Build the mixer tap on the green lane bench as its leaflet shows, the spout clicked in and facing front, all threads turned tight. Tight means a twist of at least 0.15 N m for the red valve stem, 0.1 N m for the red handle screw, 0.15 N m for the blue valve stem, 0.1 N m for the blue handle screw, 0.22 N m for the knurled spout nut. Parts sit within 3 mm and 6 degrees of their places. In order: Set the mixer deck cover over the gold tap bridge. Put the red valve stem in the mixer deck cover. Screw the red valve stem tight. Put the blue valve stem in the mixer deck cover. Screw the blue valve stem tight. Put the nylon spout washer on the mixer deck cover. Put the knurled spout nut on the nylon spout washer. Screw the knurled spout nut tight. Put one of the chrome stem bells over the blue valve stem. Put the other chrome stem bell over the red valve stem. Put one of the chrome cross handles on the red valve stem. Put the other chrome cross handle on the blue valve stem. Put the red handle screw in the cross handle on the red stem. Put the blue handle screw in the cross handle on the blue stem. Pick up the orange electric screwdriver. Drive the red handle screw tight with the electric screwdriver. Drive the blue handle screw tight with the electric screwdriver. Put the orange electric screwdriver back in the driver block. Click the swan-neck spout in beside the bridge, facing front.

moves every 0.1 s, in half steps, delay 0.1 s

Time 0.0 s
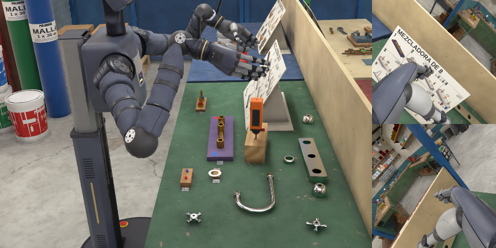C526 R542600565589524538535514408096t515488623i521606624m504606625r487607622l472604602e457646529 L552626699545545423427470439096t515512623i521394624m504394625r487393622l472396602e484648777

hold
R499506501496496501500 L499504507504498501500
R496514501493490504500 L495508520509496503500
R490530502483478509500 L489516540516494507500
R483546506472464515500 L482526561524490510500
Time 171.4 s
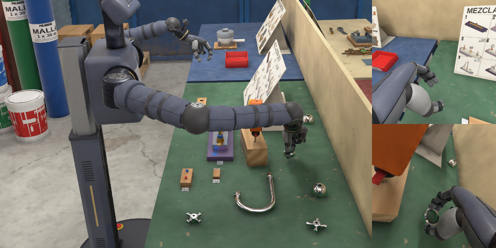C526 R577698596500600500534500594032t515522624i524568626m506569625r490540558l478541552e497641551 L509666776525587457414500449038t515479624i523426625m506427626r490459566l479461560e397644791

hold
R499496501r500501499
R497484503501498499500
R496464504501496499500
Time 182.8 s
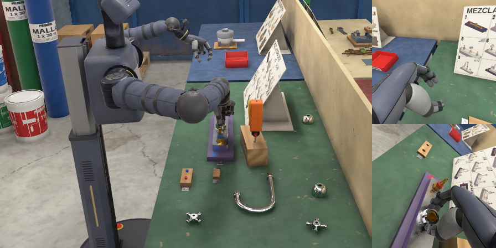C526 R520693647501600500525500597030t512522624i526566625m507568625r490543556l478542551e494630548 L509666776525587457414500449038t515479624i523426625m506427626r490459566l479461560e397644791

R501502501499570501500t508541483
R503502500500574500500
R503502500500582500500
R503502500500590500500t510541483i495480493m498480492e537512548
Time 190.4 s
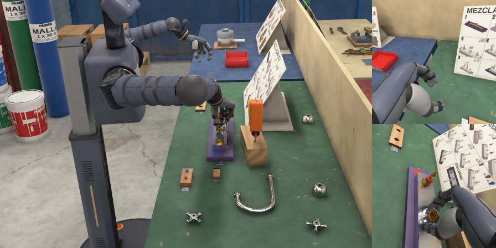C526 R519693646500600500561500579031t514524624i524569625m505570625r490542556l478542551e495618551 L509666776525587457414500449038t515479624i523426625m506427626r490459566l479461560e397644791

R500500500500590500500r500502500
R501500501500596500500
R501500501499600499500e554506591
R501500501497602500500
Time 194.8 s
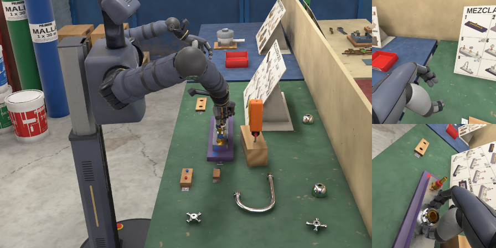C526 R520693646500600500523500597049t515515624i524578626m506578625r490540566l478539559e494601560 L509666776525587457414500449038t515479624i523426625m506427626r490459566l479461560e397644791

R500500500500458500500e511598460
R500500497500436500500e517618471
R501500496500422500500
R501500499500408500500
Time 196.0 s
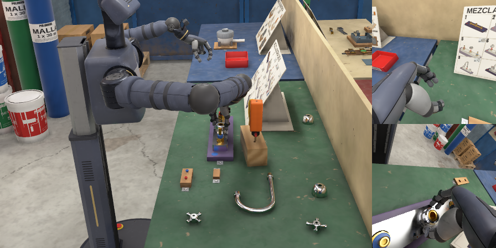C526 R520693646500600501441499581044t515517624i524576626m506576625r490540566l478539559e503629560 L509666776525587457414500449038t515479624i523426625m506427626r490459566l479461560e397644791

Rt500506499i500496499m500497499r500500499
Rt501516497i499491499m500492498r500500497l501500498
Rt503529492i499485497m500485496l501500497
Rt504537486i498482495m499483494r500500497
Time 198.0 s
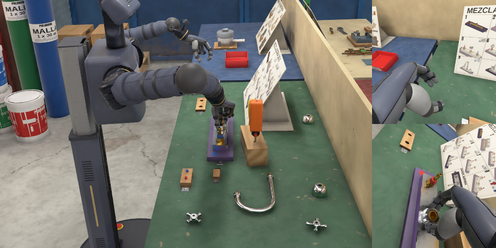C526 R519693646500600500549500587032t514524624i524570625m506571625r490543556l478542550e494611553 L509666776525587457414500449038t515479624i523426625m506427626r490459566l479461560e397644791

R500502500500570500500e520566503
R501502501500590500500t507538484
R501500501500600500500
R501500501500602500500e552510587
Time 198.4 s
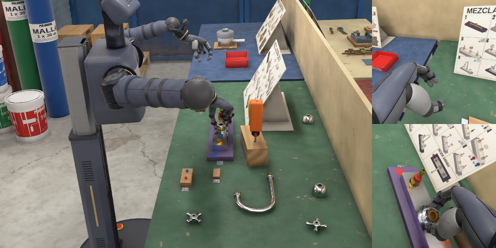C526 R519693646500600501588500548031t514524624i524570625m506571625r490543556l478542550e498623554 L509666776525587457414500449038t515479624i523426625m506427626r490459566l479461560e397644791

R501502501497602500500
R503500500497602500500
R501500499499602501500e535500604
R500502500499602501500e524462607
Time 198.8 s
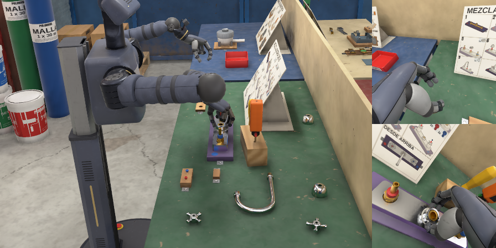C526 R520693647501600501597500476031t514524624i524570625m506571625r490543556l478542550e509626573 L509666776525587457414500449038t515479624i523426625m506427626r490459566l479461560e397644791

R501502499496600501500e513444602
R501500499497600503500e507472579
R501500499499586501500e502482558
R499500499499570501500e498476545
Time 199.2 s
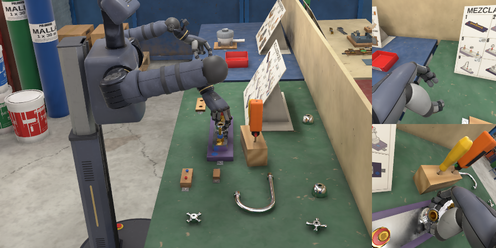C526 R520693647501600500557500418031t515524624i524570625m506571625r490543556l478542550e512618592 L509666776525587457414500449038t515479624i523426625m506427626r490459566l479461560e397644791

R499500499499562501500e491456547
R499500499500546503500t503520494i498490497m500490497e482438544
R499500499500522503500t499500500i499500500m500500501
R499500499500504503500t499499500i500501500m500501500
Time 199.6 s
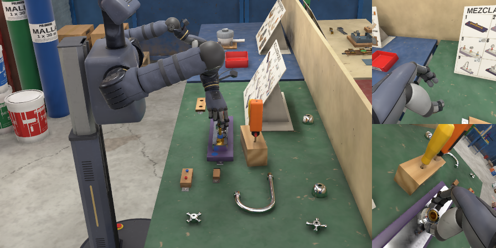C526 R520693647501600500522500403032t515523624i524570625m506571625r490543556l478542550e510609602 L509666776525587457414500449038t515479624i523426625m506427626r490459566l479461560e397644791

R500500500500498500500t499498500i500502500m500502500
R500500500500496500500t500497500i500503500m500503500
R499500501500496500500t500492500i500508500m500508500r500499502l500499501
R500500500500496500500i500506500r501497503l501498505
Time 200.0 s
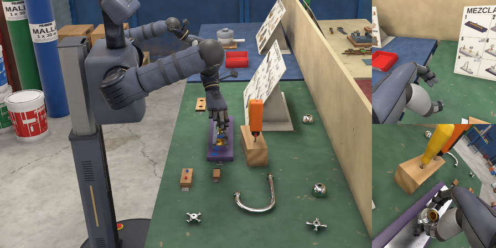C526 R520693647500600500523500403039t515520624i524573625m506574625r490543556l478542550e510608603 L509666776525587457414500449038t515479624i523426625m506427626r490459566l479461560e397644791

R500500500500496500500t500496500m500503500r500498506l500499504
R500500497500474500500r500499504l501499506
R499500499500434500500t501501500e491476483
R499500499500406500500r500500502l501499504e492480462
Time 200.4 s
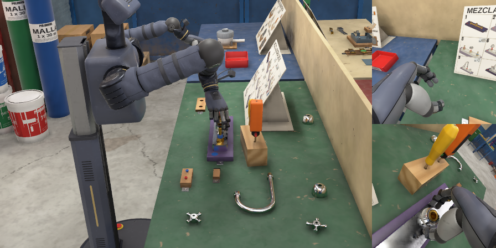C526 R520693647500600500538500407050t514514624i524578625m506579625r490540561l478540556e510607602 L509666776525587457414500449038t515479624i523426625m506427626r490459566l479461560e397644791

R497498500500396500500r500500502e500512431
R497500500500396500500r500500502e502528409
R500500497500396500500r500500502
R499500499500396500500r500500502
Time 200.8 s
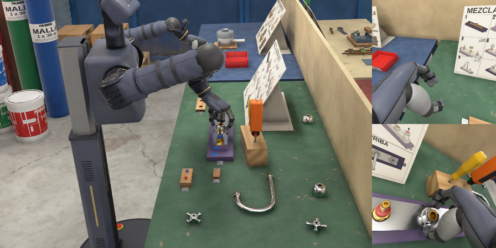C526 R520693647500600500592500460049t515515624i524578625m506579625r490540564l479539559e509608589 L509666776525587457414500449038t515479624i523426625m506427626r490459566l479461560e397644791

R497498500500396500500r500500502e468494399
R497500500501396501500e459494396
R500500497501396501500e453494407
R501500496503398500500e452484426
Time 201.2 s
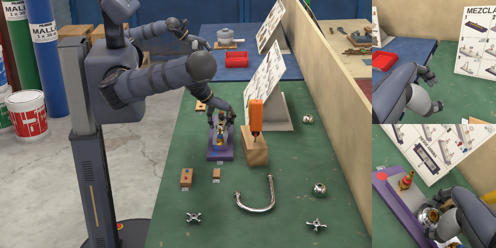C526 R519693647500600499593501536049t515515624i524578625m506579625r490540566l479539559e502607569 L509666776525587457414500449038t515479624i523426625m506427626r490459566l479461560e397644791

R500500497501404501500
R500500500501416501500
R504498501503444500500e485442527
R504496501503470500500
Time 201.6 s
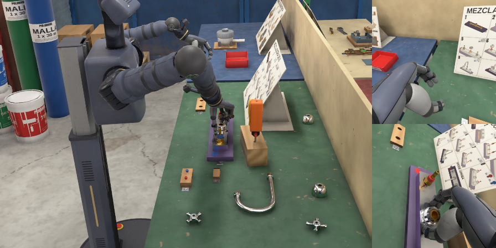C526 R519693646500600499552500586049t515515624i524578625m506579625r490540566l479539559e494600561 L509666776525587457414500449038t515479624i523426625m506427626r490459566l479461560e397644791

R503498500501480501500
R503500497500482500500e495470531
R504500499500482500500e500502500
R500500500500480500500
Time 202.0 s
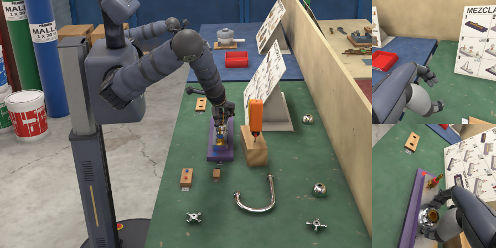C526 R519693646500600500537500593049t515515624i524578625m506579625r490540566l479539559e493590569 L509666776525587457414500449038t515479624i523426625m506427626r490459566l479461560e397644791

R500500500500478500500
R500500497500478500500
R500500497500480500500
R500500500500478500500e507564465
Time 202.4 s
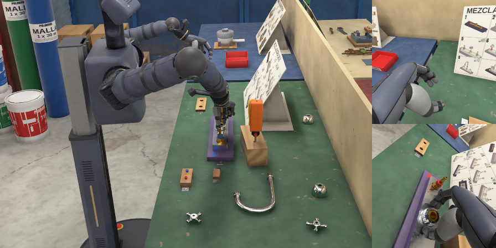C526 R520693646500600500522500597049t515515624i524578625m506579625r490540566l479539559e494601560 L509666775525587457414500449038t515479624i523426625m506427626r490459566l479461560e397644791

R500500503500458500500e512596462
R501500499500436500500e517622469
R501502496501422501500
R501502496501410501500
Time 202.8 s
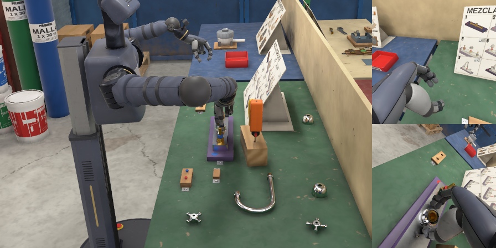C526 R519693646500600500487500599049t515515624i524578625m506579625r490540566l479539559e496620553 L509666776525587457414500449038t515479624i523426625m506427626r490459566l479461560e397644791

R500498503500412500500
R499498504500446500500
R500500503500480500500
R500500497
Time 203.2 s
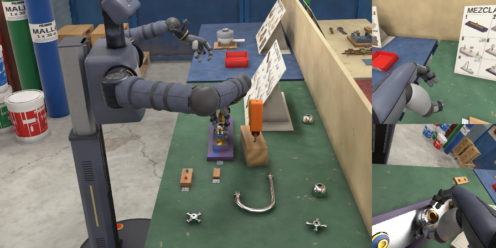C526 R520693646499600500442499581049t515515624i524578625m506579625r490540566l479539559e502630559 L509666776525587457414500449038t515479624i523426625m506427626r490459566l479461560e397644791

hold
hold
Rt500502500i500498500m500498500
Rt500503500i499499500m500499500
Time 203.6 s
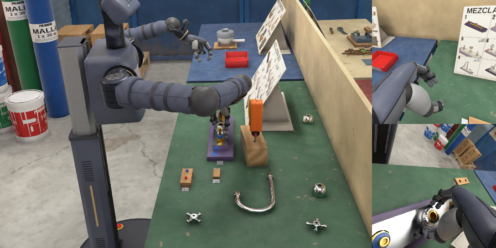C526 R520693646500600500441499581049t515515624i524578625m506578625r490540566l479539559e503631559 L509666776525587457414500449038t515479624i523426625m506427626r490459566l479461560e397644791

Rt501514498i499493499m500494498r500500498l500500499
Rt500504500i500496500m500497500r500500501l500500501
Rt500511498i500494499m500494499r500500499l500500499
Rt501521495i499490499m500490498r500500497l500500497
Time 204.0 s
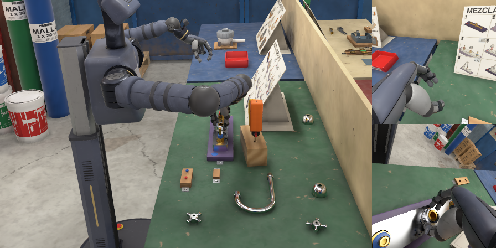C526 R520693646500600500441499581037t516522624i524573625m506574625r490540566l479539559e503631559 L509666776525587457414500449038t515479624i523426625m506427626r490459566l479461560e397644791

Rt502526492i499488497m500488496r500500497l501500497
Rt503535487i498485496m499484494r500500497l501501497
R499500501500502500500r500500497l501501498
Rt503537485i498482495m499481493l501501498
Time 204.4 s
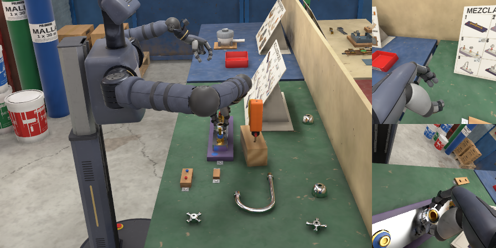C526 R520693646500600500441500581031t516525623i523570624m506571624r490540562l479540556e503631559 L509666776525587457414500449038t515479624i523426625m506427626r490459566l479461560e397644791

Rm500481494r500500497l500500498
R500500503500502500500r500501497l500500498
Rl500500498
R500500500500518500500
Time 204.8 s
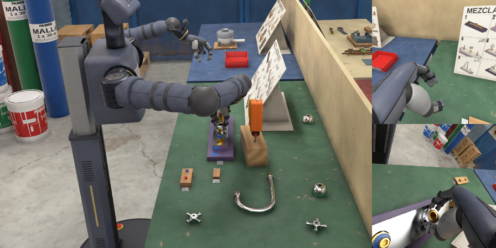C526 R520693646500600500442500582031t516524624i524569625m506571625r490540559l479540553e502630559 L509666776525587457414500449038t515479624i523426625m506427626r490459566l479461560e397644791

R499500501500540500500r500501498l500501498e483484475
R500500500500564500500
R500502500500580500500
R500500503501580499500r499501499e473442476
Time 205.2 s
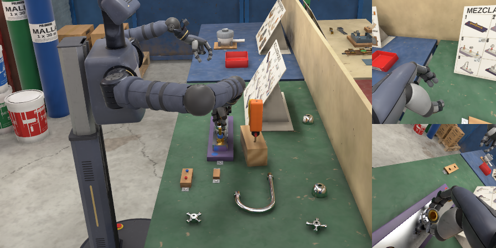C526 R520693646499600500474500597031t515524624i524569625m506571625r490541556l478541551e499627554 L509666776525587457414500449038t515479624i523426625m506427626r490459566l479461560e397644791

R501500501500566500500
R501502501500556500500e487430507
R501502501500552500500e492442514
R500502500500552500500e494480503
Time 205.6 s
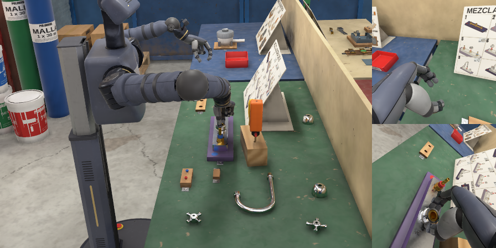C526 R519693646500600500521500598031t515524624i524569625m506571625r490542556l478541551e495615552 L509666776525587457414500449038t515479624i523426625m506427626r490459566l479461560e397644791

R500502500499554501500e500526489
R500502500499556501500e505556483
R500502500500560500500
R501502501500572500500
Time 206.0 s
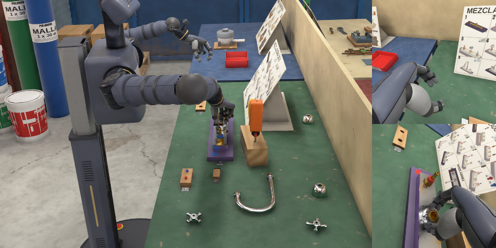C526 R519693646500600500557500582031t515525624i524569625m506571625r490542556l478541551e494617551 L509666776525587457414500449038t515479624i523426625m506427626r490459566l479461560e397644791

R501502501499584499500
R503502500500594500500t506537484m499481492r500501500
R503502500500598500500e551514580
R503502500499600501500
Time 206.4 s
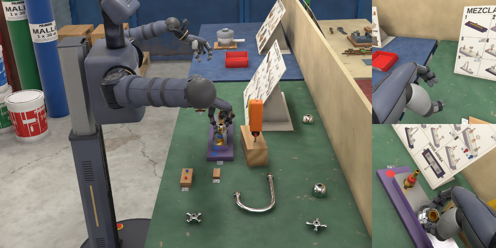C526 R519693647500600501595500533031t515524624i524569625m506571625r490543556l478541551e501624557 L509666776525587457414500449038t515479624i523426625m506427626r490459566l479461560e397644791

R501500501497602500500e548510603
R500500500497602500500e538502604
R500502500497600500500e525466606
R500502500497600503500e511434606
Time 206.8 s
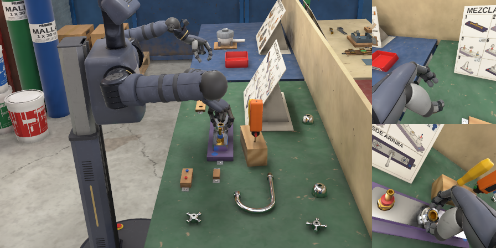C526 R520693647501600501592500460031t516525624i524570625m506571625r490543556l478541551e510625577 L509666776525587457414500449038t515479624i523426625m506427626r490459566l479461560e397644791

R501500499499600501500e504452588
R501500499499582501500
R500500500499558501500e505508530
R499500499499544501500t503537485i498482495e500492525
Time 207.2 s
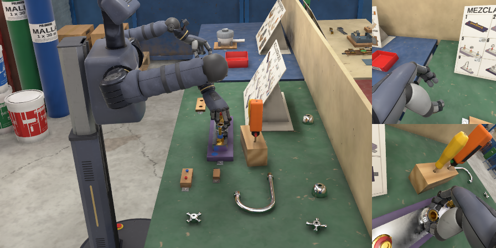C526 R520693647501600500550500413031t516525624i524570625m506571625r490543556l478541551e512617594 L509666776525587457414500449038t515479624i523426625m506427626r490459566l479461560e397644791

R499500499499540501500e497482523
R497502500499538501500t502534488i498484496m500483494e485442541
R500500500500526503500t501516496i499493498m500492498e477426544
Rt500499500i499500500m499500500
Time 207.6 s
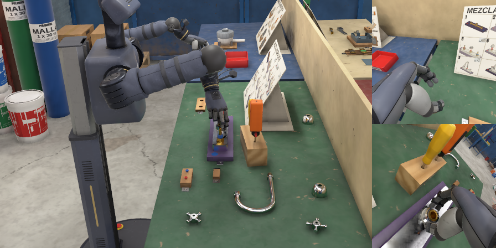C526 R520693647501600499523499403031t516524624i524570625m506571625r490543556l478541551e511612601 L509666776525587457414500449038t515479624i523426625m506427626r490459566l479461560e397644791

R499500499500500500500t500498500i500502500m500501500
R499502499500496500500t500497500i500502500m500502500
R500500500500496500500t500497500i500503500m500503500
R500500500500496500500t500492500i500507500m500507500r500499502l500499502
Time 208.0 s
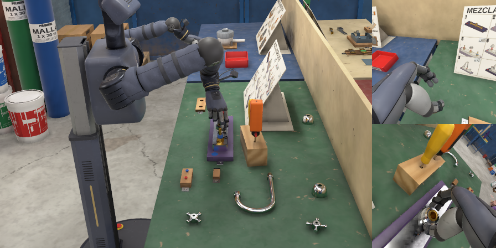C526 R520693647500600500523500403037t516521624i524572625m506573625r490543556l478541551e509606604 L509666776525587457414500449038t515479624i523426625m506427626r490459566l479461560e397644791

R500500500500496500500t499493500i500505500m500505500r500499504l501498505
R500500500500494500500t499496500m501502500l500499504
R500500500500466500500r500499506
R499500499500426500500l500500502
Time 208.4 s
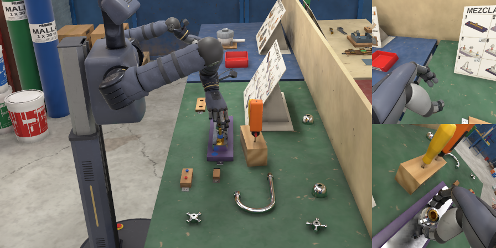C526 R520693647500600500529500404049t515515624i524578625m506578625r490542560l478540555e509606604 L509666776525587457414500449038t515479624i523426625m506427626r490459566l479461560e397644791

R499498499500402500500r500499504e498496448
R499498499500396500500r500499503e503520422
R499500499501396501500r500500502l500500502
R499500499503396500500r500500501
